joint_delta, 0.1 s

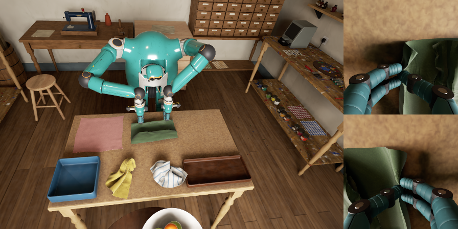R joints 77 47 -77 111 78 -82 -99, 383 -97 41, -1 0 -100, -100 0 1, 0, tips 0 -5 143, 12 7 145, -12 7 145. L joints 116 37 -124 113 -80 41 86, 367 75 41, 0 -2 -100, 100 0 0, 0, tips 0 5 143, 12 -6 145, -12 -7 145. Torso joints 486. Base. Camera 1316 -81 1000, -71 14 -69, 13 99 7

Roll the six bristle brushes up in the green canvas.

R514499510484519490485501t500507497i500492497m500494498 L503512516482532523461500t500494497i500506497m500507497 B500500500
